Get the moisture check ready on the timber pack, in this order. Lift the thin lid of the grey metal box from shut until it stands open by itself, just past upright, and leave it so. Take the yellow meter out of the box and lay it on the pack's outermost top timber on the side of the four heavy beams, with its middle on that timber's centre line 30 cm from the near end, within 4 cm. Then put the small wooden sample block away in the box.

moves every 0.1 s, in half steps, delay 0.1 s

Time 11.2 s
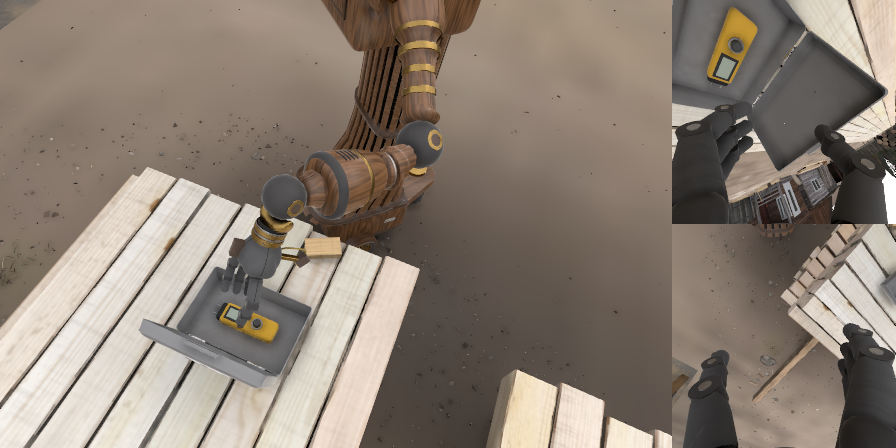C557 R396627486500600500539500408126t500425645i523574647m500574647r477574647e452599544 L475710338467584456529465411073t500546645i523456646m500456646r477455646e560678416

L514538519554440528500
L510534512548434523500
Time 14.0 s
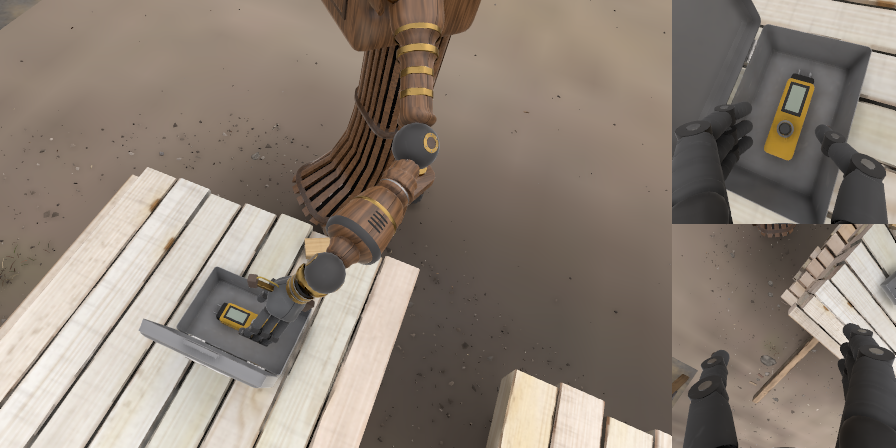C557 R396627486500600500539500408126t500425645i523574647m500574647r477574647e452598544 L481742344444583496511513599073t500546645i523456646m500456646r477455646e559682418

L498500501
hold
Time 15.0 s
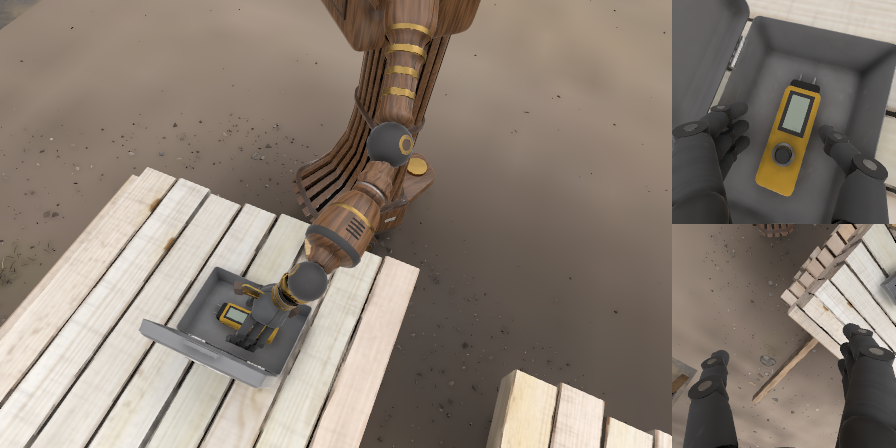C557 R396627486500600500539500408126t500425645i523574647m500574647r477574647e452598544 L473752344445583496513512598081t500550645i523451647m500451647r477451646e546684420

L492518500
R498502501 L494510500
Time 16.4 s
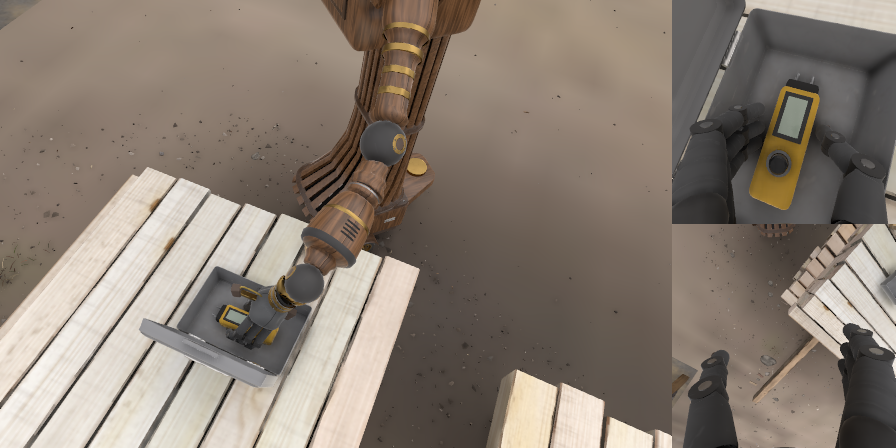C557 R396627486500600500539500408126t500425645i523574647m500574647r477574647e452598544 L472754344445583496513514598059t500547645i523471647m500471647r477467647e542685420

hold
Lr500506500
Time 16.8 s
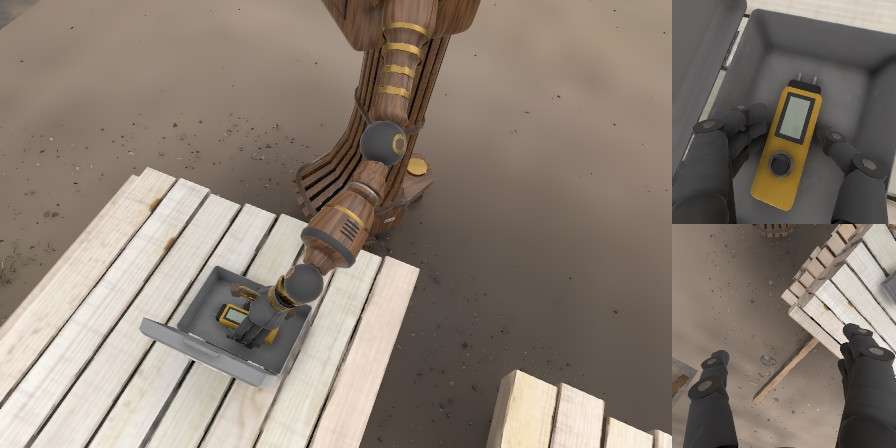C557 R396627486500600500539500408126t500425645i523574647m500574647r477574647e452598544 L472754344445583496513514598058t500548645i523473647m500473647r477469647e542685420

Lt500466493i500516496m500516496r500517496
L502504499t500470492i500515496m500517495r500517496
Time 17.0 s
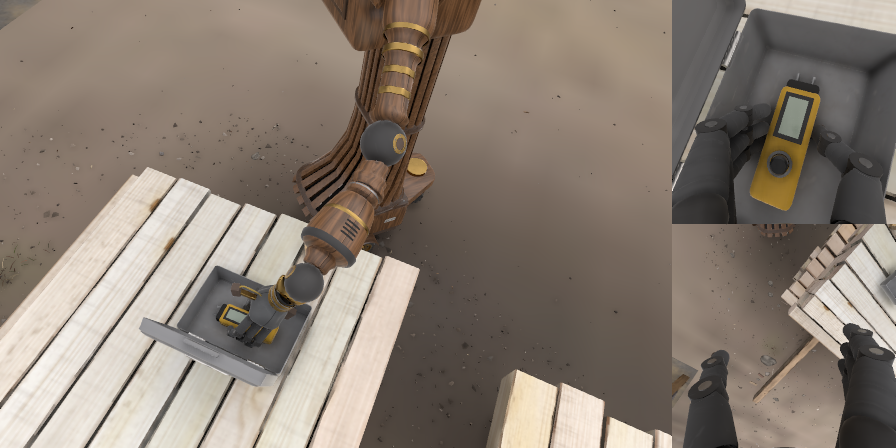C557 R396627486500600500539500408126t500425645i523574647m500574647r477574647e452598544 L472754345445583496513514598045t500538644i523479645m500475646r477472646e542685421

Lt500471492i500513497m500522494r500519496
R502500499 L502498501m500523494r500520496
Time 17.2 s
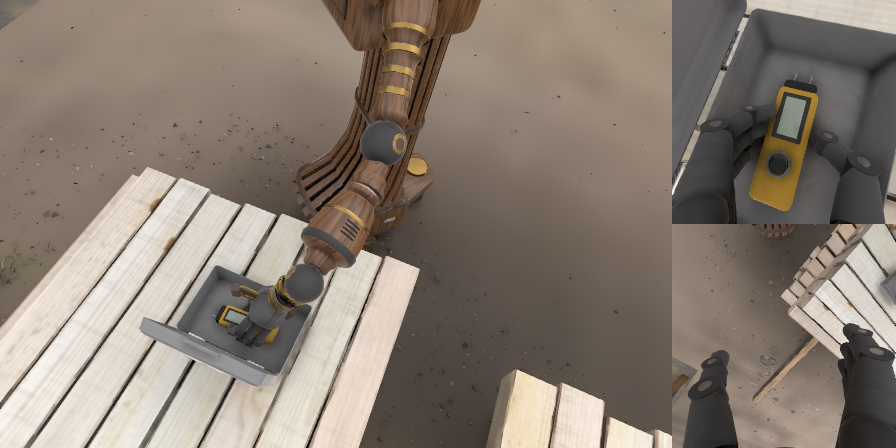C557 R396627486500600500539500408126t500425645i523574647m500574647r477574647e452599544 L472754344445583496513514598044t500537644i523482644m500475646r477473646e542685420

L502482501r500519496
L504460501500498500500m500522493r500518495
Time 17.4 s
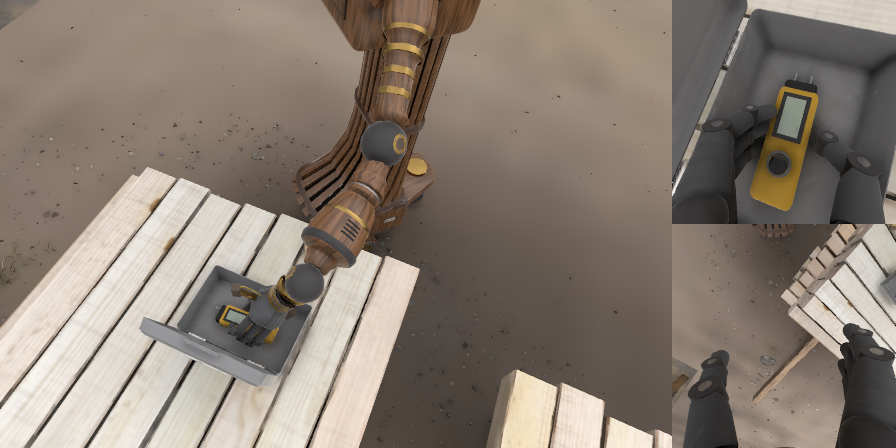C557 R396627486500600500539500408126t500425645i523574647m500574647r477574647e452599544 L472754345445583496513513598043t500537644i523483645m500476647r477474646e543685420

L506436498501494502500t500473492i500509497m500520493r500517495
R501498504 L512426499501488502500t500475494i500508498m500519494r500516496
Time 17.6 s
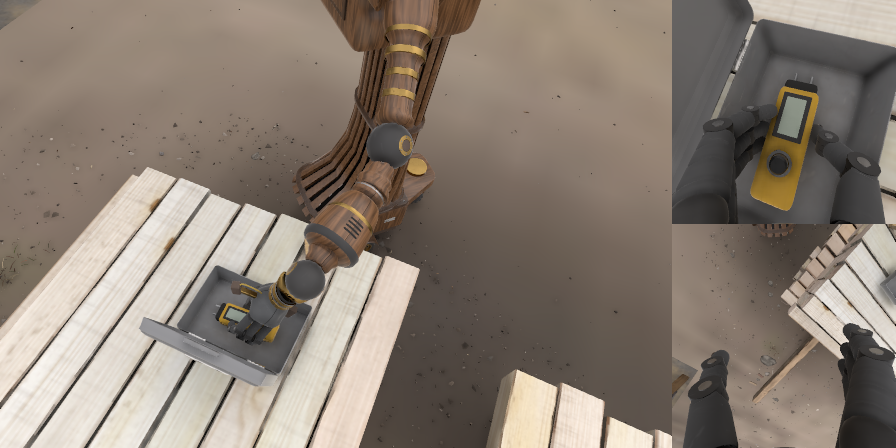C557 R396627486500600500539500408126t500425645i523574647m500574647r477574647e453597544 L472749344445583495511513598043t500537645i523483645m500476647r477474647e546685420

L526428495500480500500t500476494i500507498r500515496
L537444491500474500500t500477494m500518494r500514496
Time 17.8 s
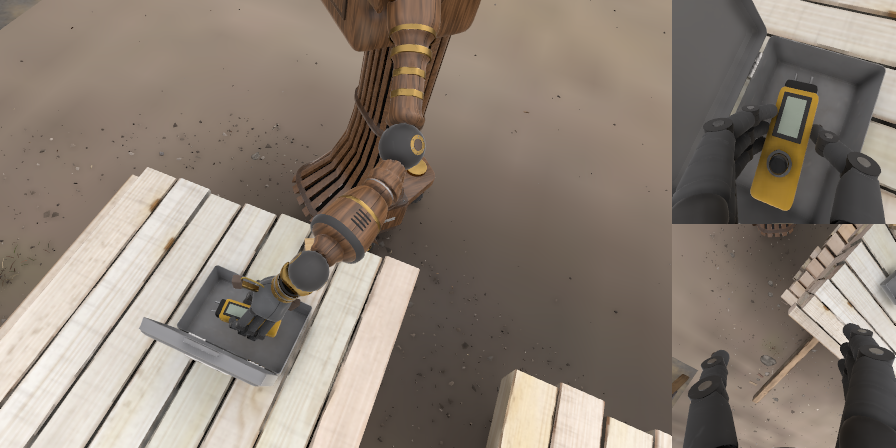C557 R396627486500600500539500408126t500425645i523574647m500574647r477574647e453597544 L474741344445583492506513599044t500538645i523484645m500476647r477474647e552684419

L546472487500468500500t500478495i500506498
L554494484501464502500
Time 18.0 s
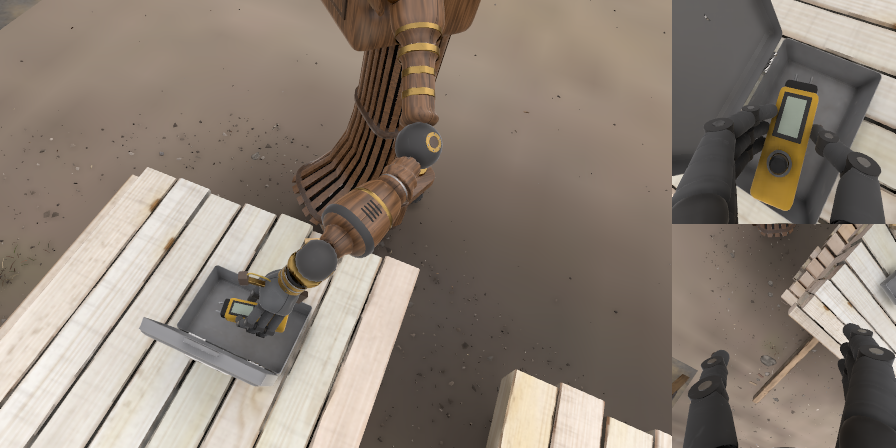C557 R396627486500600500539500408126t500425645i523574647m500574647r477574647e453597544 L479736342447583486495514599044t500538645i523484645m500476647r477474647e561682418

R500498500 L556502486501464502500r500513496
L554502486500464500500t500479495i500505498
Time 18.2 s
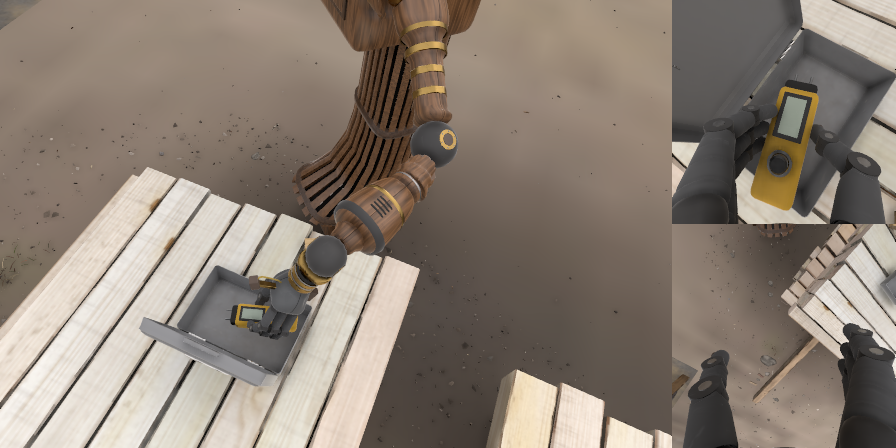C557 R396627486500600500539500408126t500425645i523574647m500574647r477574647e453597544 L485736340449583478481513597044t500538645i523484645m500476647r477474647e568679418

L556500486500464500500
L556500486501464502500
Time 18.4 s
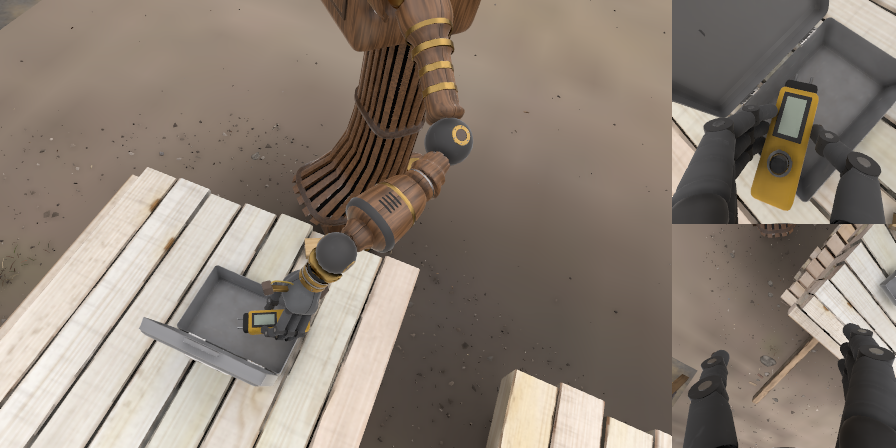C557 R396627486500600500539500408126t500425645i523574647m500574647r477574647e452598544 L491737338452583471468514594044t500538645i523484645m500476647r477474646e575676417

L552502485502464501500t500477495r500513497
L548502484502464499500
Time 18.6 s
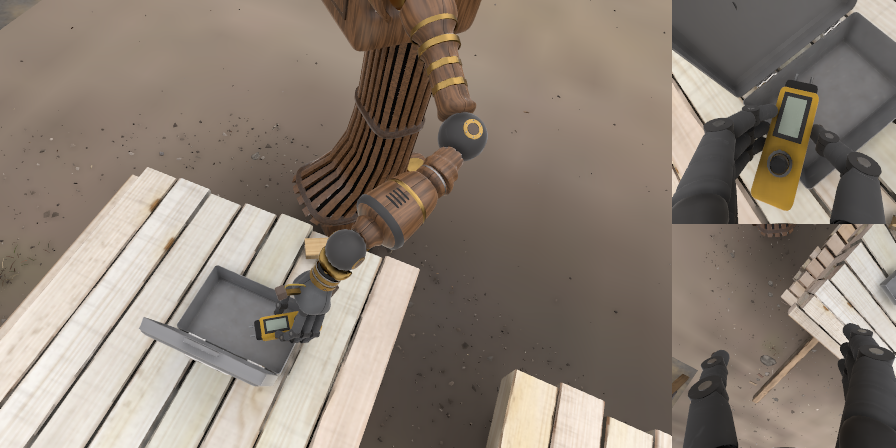C557 R396627486500600500539500408126t500425645i523574647m500574647r477574647e452598544 L498737337456583465455513588044t500538645i523484645m500477647r477474646e581672417

L549502484500464500500
L554502485500464500500
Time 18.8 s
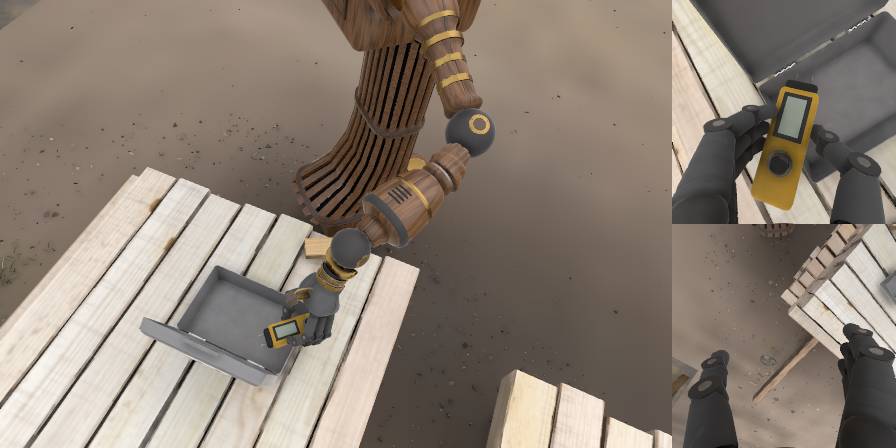C557 R396627486500600500539500408126t500425645i523574647m500574647r477574647e452598544 L502737335461583460443513581044t500538645i523484645m500477647r477474647e584668416

L556502486500464500500
L556500486500464500500
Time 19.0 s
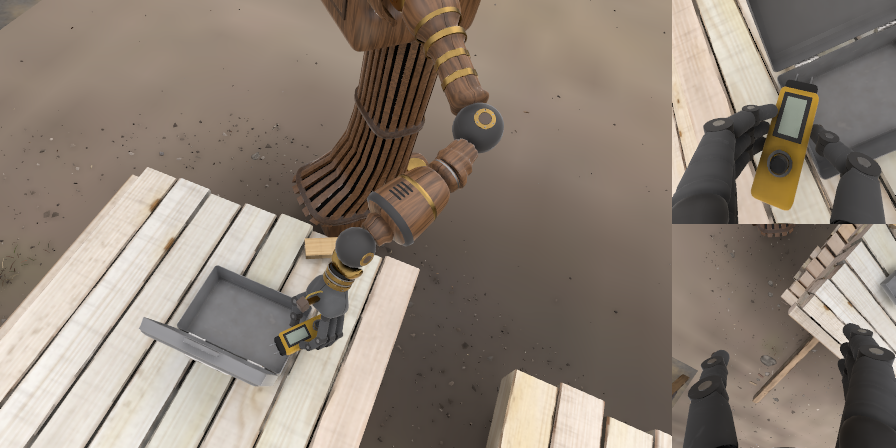C557 R396627486500600500539500408126t500425645i523574647m500574647r477574647e452599544 L508738333467583455433513573044t500538645i523484645m500477647r477474647e586663415

L558500483502464499500
L556502484502462499500
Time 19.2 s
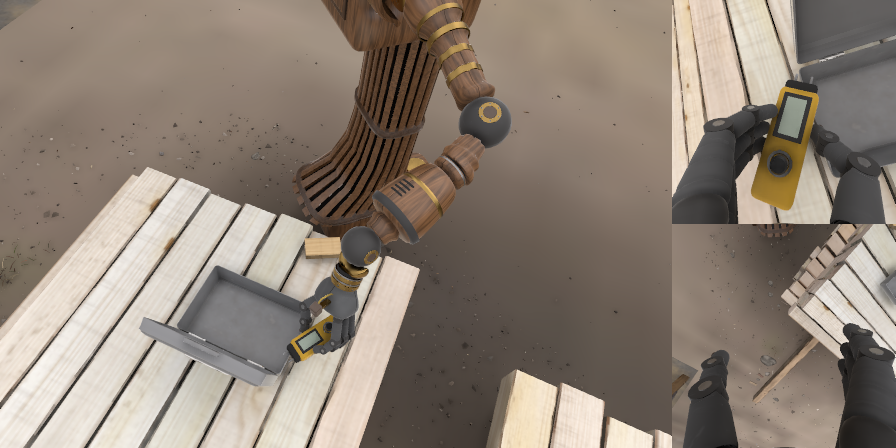C557 R396627486500600500539500408126t500425645i523574647m500574647r477574647e452598544 L516738330475583450422513561044t500538645i523484645m500477647r477474647e588656414

L556502484500462500500
L554502485500464500500
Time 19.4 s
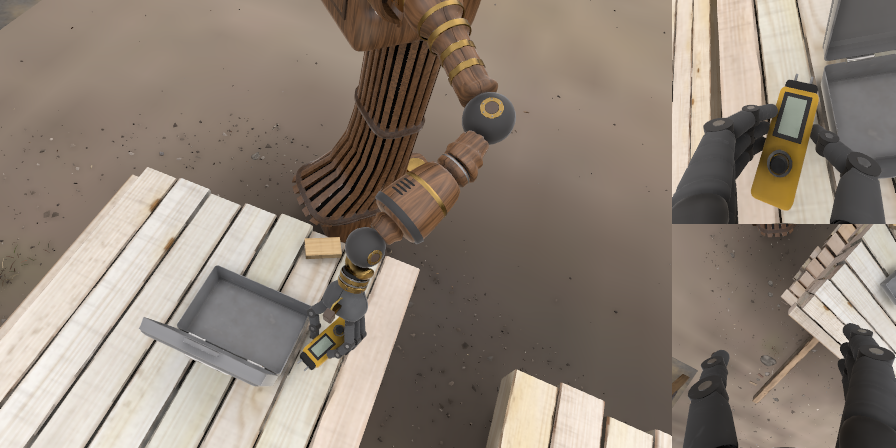C557 R396627486500600500539500408126t500425645i523574647m500574647r477574647e452598544 L521739329481583448415513552044t500538645i523484645m500477647r477474647e588655414

L554502485500464500500
L553504483500464500500
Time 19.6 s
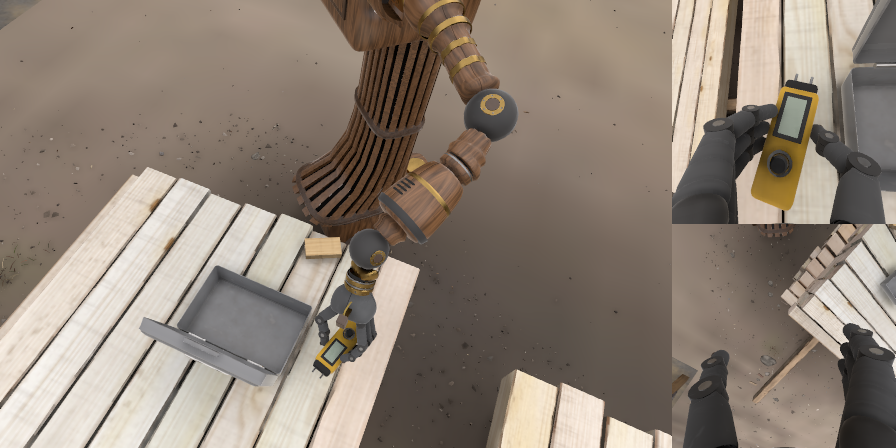C557 R396627486500600500539500408126t500425645i523574647m500574647r477574647e452598544 L527739327488583446409513540044t500538645i523484645m500477647r477474647e588652413

L547518484499468498500
L538534489500476500500
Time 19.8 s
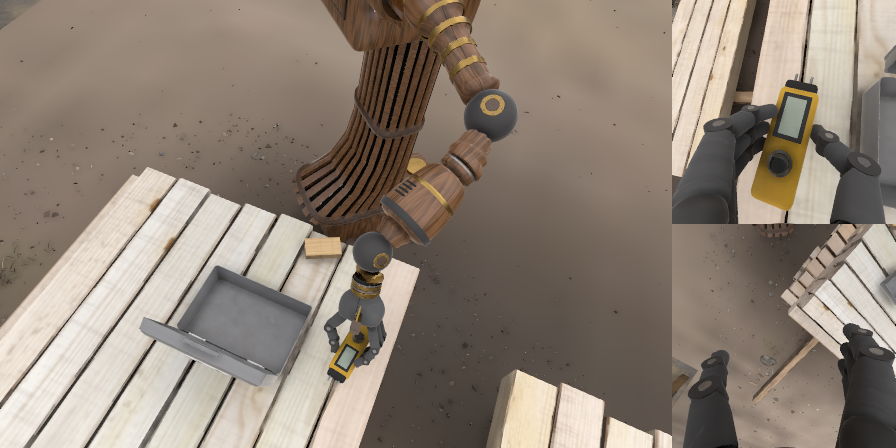C557 R396627486500600500539500408126t500425645i523574647m500574647r477574647e452598544 L533740325495583444405513527044t500538645i523484645m500477647r477474647e588653413

R502498501 L527550492500484500500
L517554495500490500500
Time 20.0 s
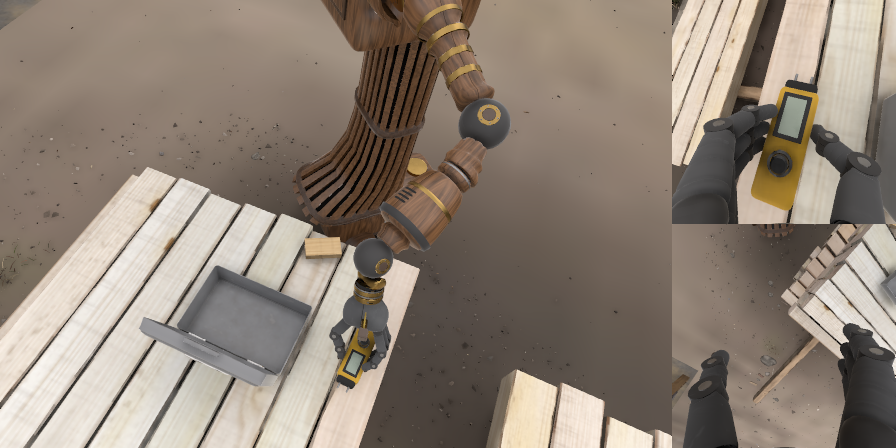C557 R396627486500600500539500408126t500425645i523574647m500574647r477574647e452598544 L537746323500583445403513519044t500538645i523484645m500477647r477474647e588665417

L508548500
R498502501 L504532499499498498500
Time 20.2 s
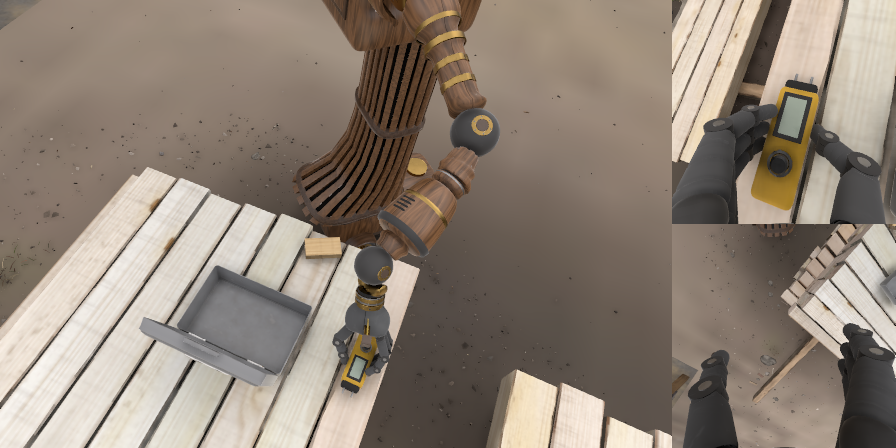C557 R396627486500600500539500408126t500425645i523574647m500574647r477574647e452599544 L538751323501583445402513517044t500538645i523484645m500477647r477474647e587669418

R501500502 L502522501
L501514502
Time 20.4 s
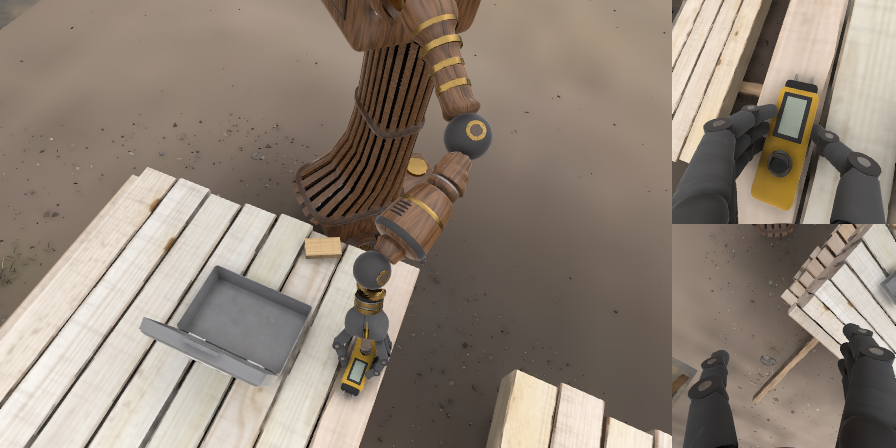C557 R396627486500600500539500408126t500425645i523574647m500574647r477574647e452599544 L538754323502583445402513516044t500538645i523484645m500477647r477474647e585674419

L501506502
hold
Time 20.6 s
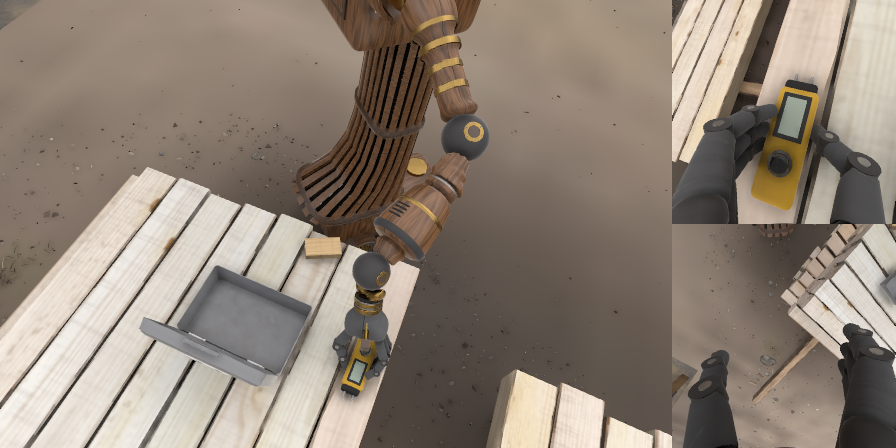C557 R396627486500600500539500408126t500425645i523574647m500574647r477574647e452599544 L538755323503583445402514516044t500538645i523484645m500477647r477474647e584675420

L498504501
hold
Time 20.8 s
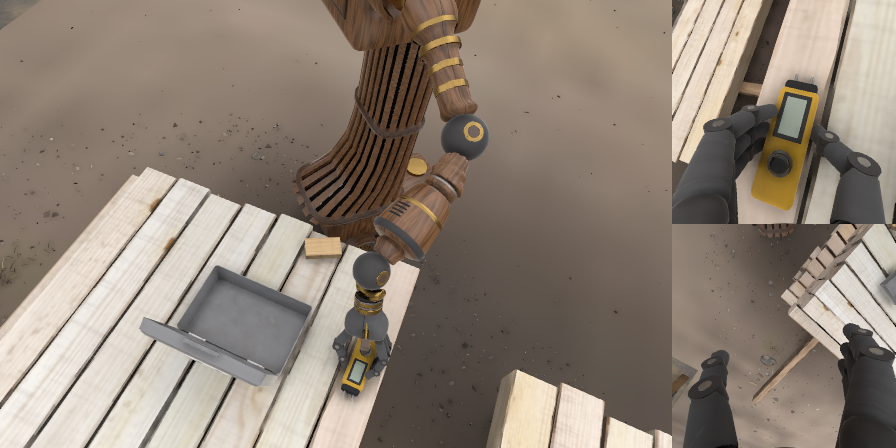C557 R396627486500600500539500408126t500425645i523574647m500574647r477574647e452598544 L538755323503583445402514516044t500538645i523484645m500477647r477474647e584676420

hold
R500500500 L500506500t500481496i500503499r500507499
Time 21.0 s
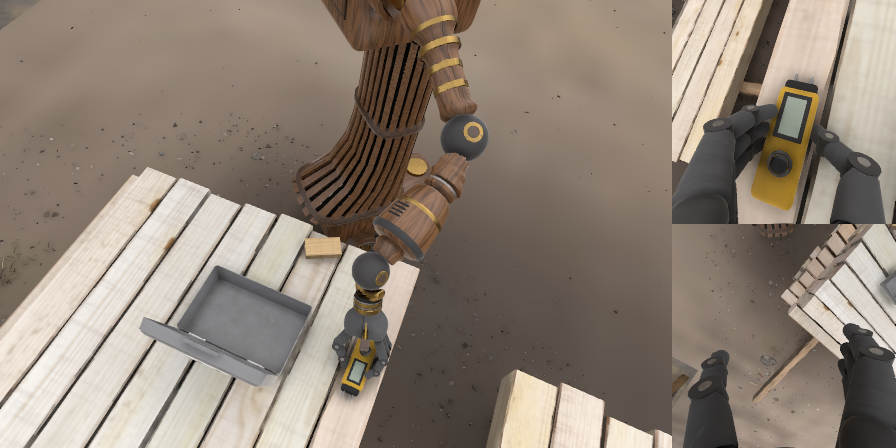C557 R396627486500600500539500408126t500425645i523574647m500574647r477574647e452598544 L538755323503583445402514516044t500538645i523484645m500477647r477474647e584676420

Lt500490501i500494502m500506500r500499501
L500506500501500502500t500508505i500454505m500484504r500463503
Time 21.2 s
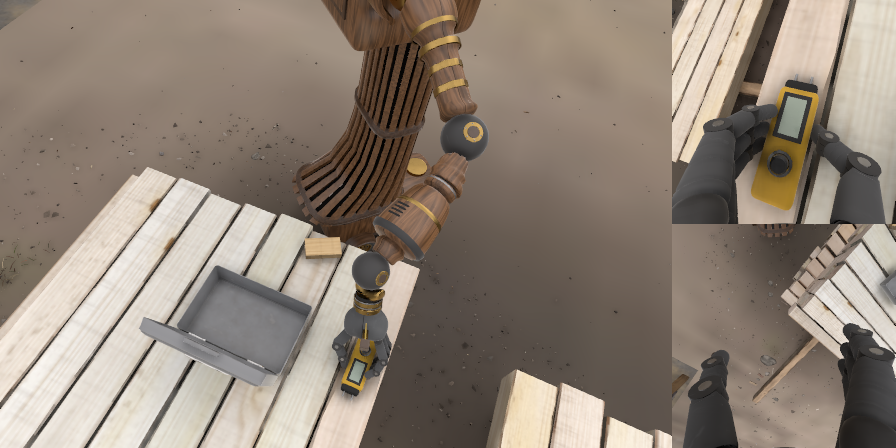C557 R396627486500600500539500408126t500425645i523574647m500574647r477574647e452598544 L538755323503583444402514516044t500538645i523484645m500476647r477474647e584676420

Lt500529503i500427493m500460502r500436491
Lt500534500i500431485m500458500r500436486
